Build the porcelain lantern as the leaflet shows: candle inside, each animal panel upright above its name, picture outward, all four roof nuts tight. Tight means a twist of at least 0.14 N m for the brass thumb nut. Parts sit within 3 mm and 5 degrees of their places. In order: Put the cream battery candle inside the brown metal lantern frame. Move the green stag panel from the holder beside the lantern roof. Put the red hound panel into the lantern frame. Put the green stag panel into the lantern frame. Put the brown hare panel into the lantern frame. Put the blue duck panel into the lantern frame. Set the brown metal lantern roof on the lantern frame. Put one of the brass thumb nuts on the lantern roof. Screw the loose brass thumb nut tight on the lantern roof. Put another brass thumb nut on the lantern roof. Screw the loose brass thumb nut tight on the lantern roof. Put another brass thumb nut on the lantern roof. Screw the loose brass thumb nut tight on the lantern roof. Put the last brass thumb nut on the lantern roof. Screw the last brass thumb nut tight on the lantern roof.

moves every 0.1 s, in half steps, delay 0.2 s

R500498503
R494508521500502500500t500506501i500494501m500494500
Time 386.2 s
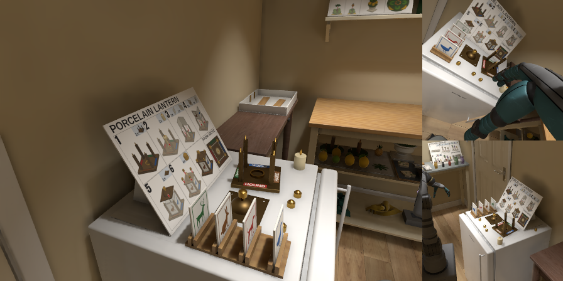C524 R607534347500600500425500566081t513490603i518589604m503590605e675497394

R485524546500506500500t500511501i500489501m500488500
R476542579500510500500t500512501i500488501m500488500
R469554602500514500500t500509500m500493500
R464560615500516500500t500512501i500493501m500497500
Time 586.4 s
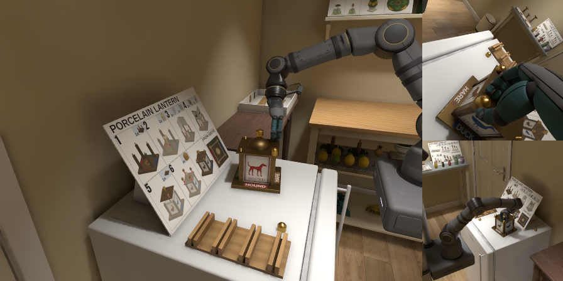C524 R549580440499600501494501400028t513519604i518559605m503560605e620515443

R500504500501398498500
R500506500501426498500
R500504500501458498500
hold
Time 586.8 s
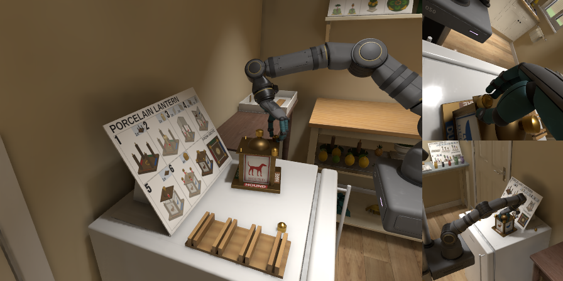C524 R549581440499600500550500413028t513519604i518559605m503560605e610524444

hold
hold
R500500500500502500500t500502500i500498500m500497500
R500500500500504500500t500504500i500496500m500495500
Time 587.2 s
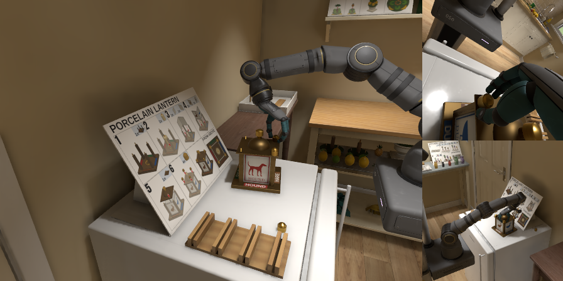C524 R549581440500600500561500421028t513519604i518559605m503560605e606526443

R502500501500508500500t500504500i500496500m500495500
R502500501500512500500t500504500i500496500m500495500
R502500501500524500500t500504500i500496500m500496500
R500498500500540500500
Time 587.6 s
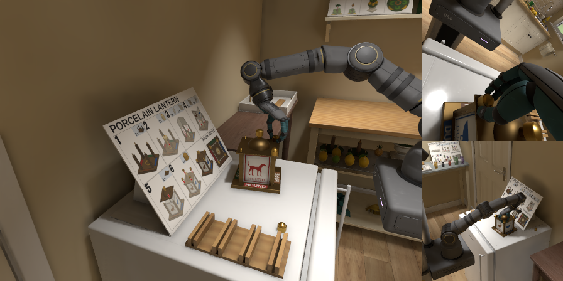C524 R549582440500600500558500419019t513523604i518555605m503554605e607526443

R500498500500570500500t501513496i499492497m501496498
R500498500500598500500t504528487i499482492m501491495
R502498501499618502500t506537479i499476488m501487493
R503498500499626502500t506536480
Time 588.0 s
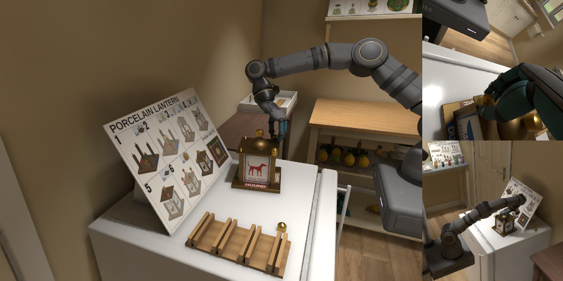C524 R548582440500600501528501404014t512526604i518552605m504551604e613521444

R503498500499628502500t506537479i498474487m500487494
R501498498498630499500t507536480i499475488
R501498498498630499500t506533483i499478490m500489495
R501498498500630500500t507528487i498482493m501491497
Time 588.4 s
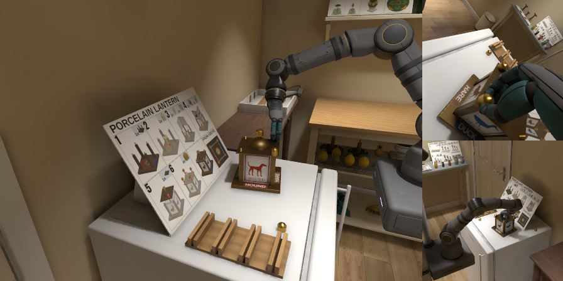C524 R549582440500600501456501410012t511527604i519551604m503550604e627509440

R501498498500628500500t506522491i498486495m501494498
R500498500502626501500t506518494i499489496m501495498
R500498500500614500500t504513496i500491497m500496499
R501500498502602501500t503510497i500493498m500497499
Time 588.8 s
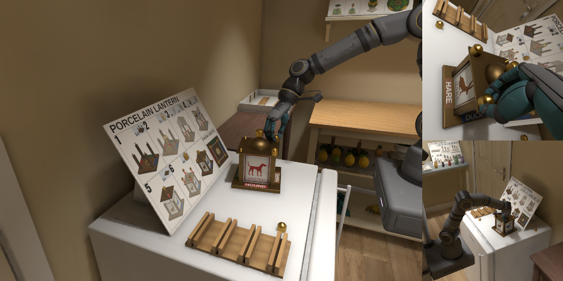C524 R549582440501600500410501456013t512526604i517553605m503551605e634501428

R501500498500590500500t502509497i500493498m500498499
R501500498500580500500t502512496i500490497m500497498
R500498497500572500500t503518494i500486495m501494498
R500498497500568500500t504525489i499480492m501491496
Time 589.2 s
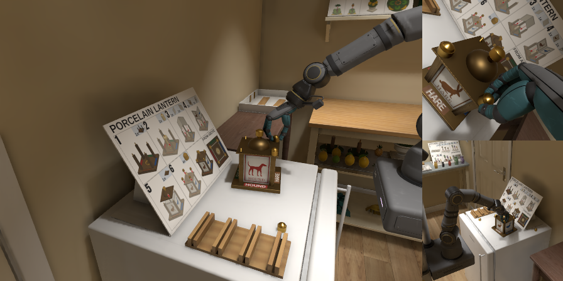C524 R549582440501600500401501515014t513526604i518554605m503551605e638497415

R500500497502570501500t505529486i498478490m501490495
R498500499502580501500t505528487
R497498498503590500500t505526488i496480491m500490496
R494496498503602500500t508523490i492483493m500492497
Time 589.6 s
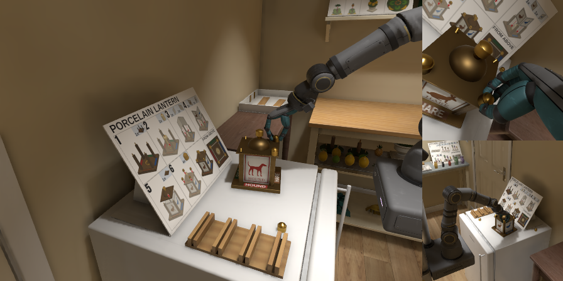C524 R549582440501600499419501558009t510528603i525551605m504550604e638496411

R494496498503614500500t510519492i492485494m500494498
R494498501502622501500t510516494i495486495m501496498
R494498501502626501500t509512496i496489496m501498499
R494498501502628501500t506509498i498491497m501501500
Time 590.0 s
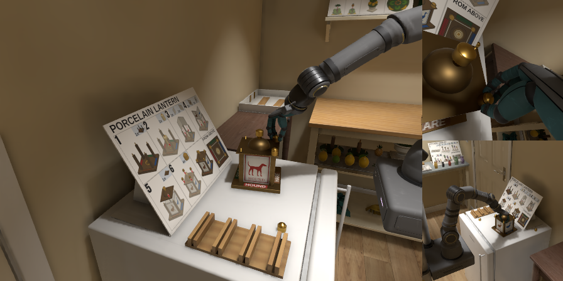C524 R549582440500600499469501595011t512527603i519554606m503549604e630499414

R494498501501628498500t504507498i499493497m501502500
R494498501501618498500t503507498i499493498m500502501
R496500502501600498500t503509497i499491497
R498500503501568498500t503516495i499487496m500496499
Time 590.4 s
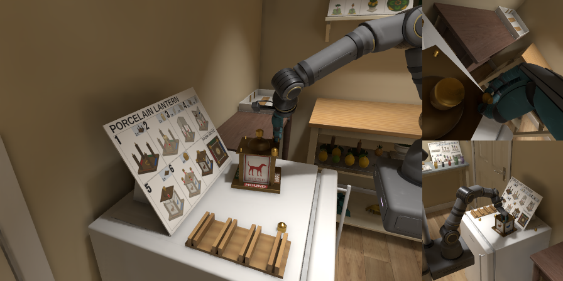C524 R549582440500600499540501592014t514526604i518554605m503551605e614506418

R498498503500538500500t504525489i499481492m501492496
R498498503500514500500t505527488i500479491m501492496
Rt505528488i500479491m501492497
R498498503t504527488i497479491m500492497
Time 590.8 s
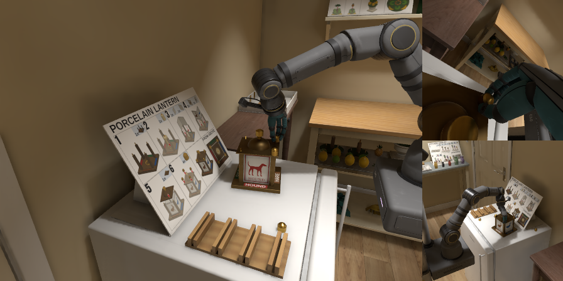C524 R549582440500600500566501575012t514526604i519553605m504550605e608511419

Rt504524490i493484493
R500498503500496500500t502512496i495492497m500496498
R500498503500492500500t501500500i499502501m501500500
R502496501500482500500t501499500i501502500m501501500
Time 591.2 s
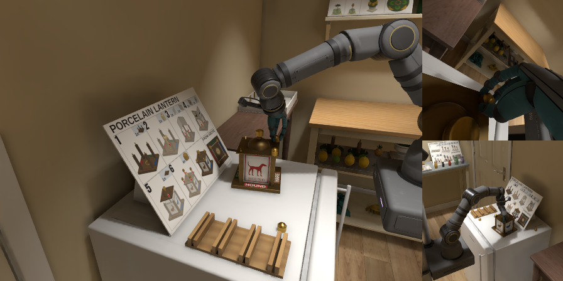C524 R548582440499600500566501575010t513527604i523549604m503550605e608511419

R500494503500470500500t501499500i502502500m501502500
R499492502500442500500t500498500i501502500m500502500
R499494502500410500500t500497500i500504500m500504500
R500494500500382500500t499494500i498506500m500507499
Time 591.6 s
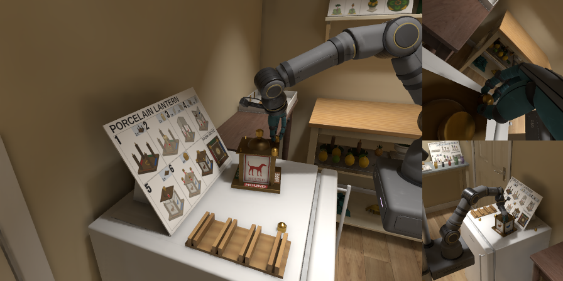C524 R548581440499600500557501582015t514524604i525551605m503553606e610510418

R502494501500370500500t499496500i497506500m500507499
R503496500500366500500i496504501m500504500
R502496501500366500500m500501500
R503498500500374500500i497501500
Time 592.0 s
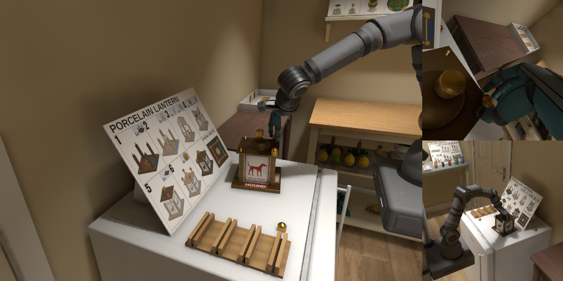C524 R548580440500600499485501599027t513520604i522558605m503560605e626500414

R502498501500388500500i497501500m500499500
R502500501499400502500
R499498502499412502500
R498498503499422502500
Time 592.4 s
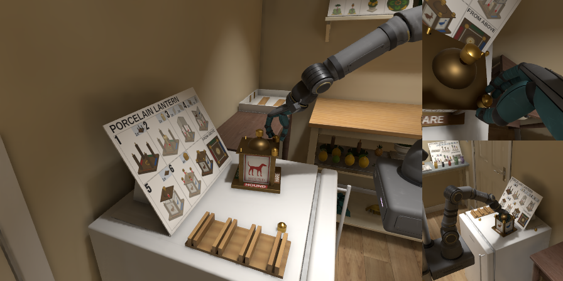C524 R549581440502600500426501567028t513519604i518560605m503560605e638497411

R499498504500428503500
R499500504502430501500
R499500504500422500500
R496498502500412500500
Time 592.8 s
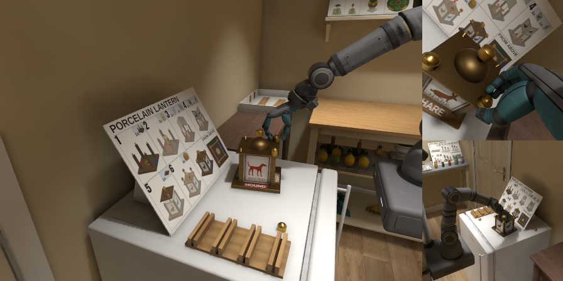C524 R549580440501600500406501533028t513519604i518560606m503560605e639496411

R496498502499402502500
R497498500498388503500
R500498500499376502500e463530590
R499500502499368502500
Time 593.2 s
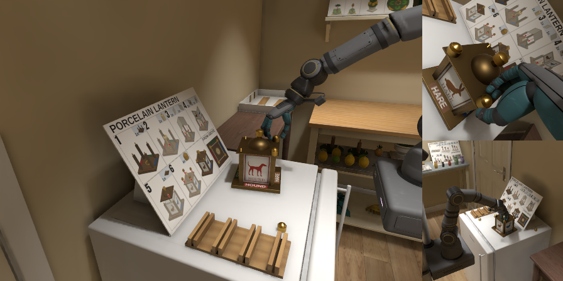C524 R549580440501600500403501476028t513519604i518560606m503560605e636498418

R500500503500364500500
R500502503500364500500
R500504503500364500500
R500506503500366500500
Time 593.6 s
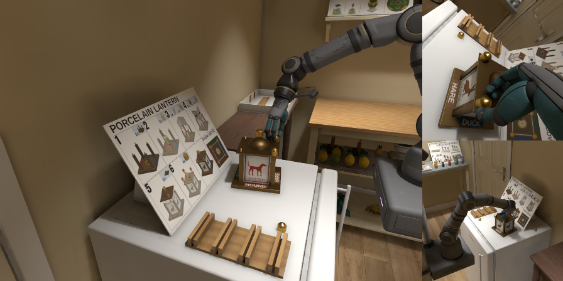C524 R549580440500600501448500415028t513519604i518560606m503560605e627506435

R500506503500370497500
R502506501501394498500
R500506500501424498500
R500504500501458498500
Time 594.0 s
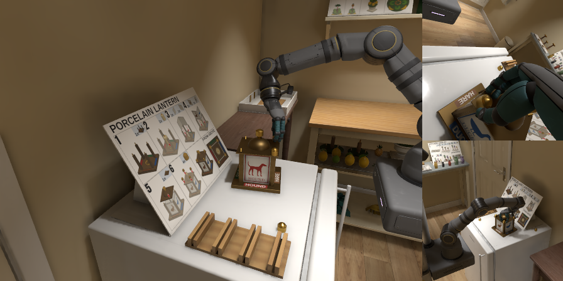C524 R549581440500600500520500402028t513519604i518560606m503560605e613519442

hold
hold
hold
Rt500502500i500496500m500498500
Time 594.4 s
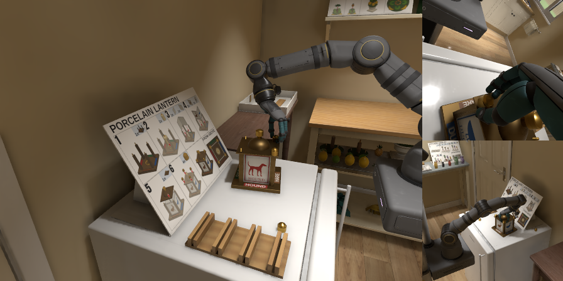C524 R549582440500600500538500408028t513519604i518560606m503560605e610522442

R502500501500504500500t500504500i500494500m500496500
R502500501500508500500t500504500i500494500m500496500
R500500503502512501500t499504500i500494500m500495500
R499498502502522501500t499504500m500495500
R500498500500540500500i500499499
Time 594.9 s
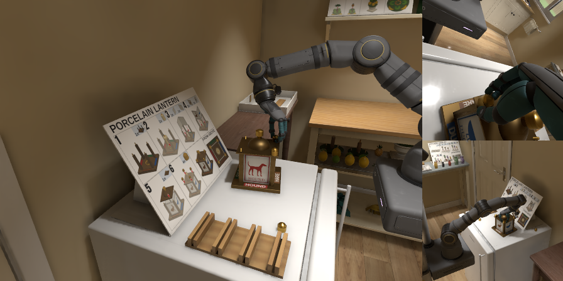C524 R549582440500600500536500407020t513523604i518554606m503556605e610521442

R500500500499572502500t501506499i500493498
R500500500499602502500t503522492i499482493m500494497
R500498500499622502500t504527488i499479491m500493496
R500498500500630500500t504525489i498481492
